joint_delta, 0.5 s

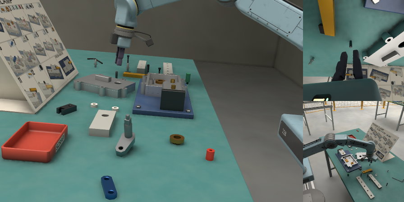R joints 29 59 13 52 -27 75 -61, 709 -266 65, 12 5 -99, -35 94 0, 15. Torso joints 505. Base. Camera 571 902 317, 1 -95 -31, -100 -4 8

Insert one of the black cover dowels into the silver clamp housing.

R500511500502504482507500 B500500500
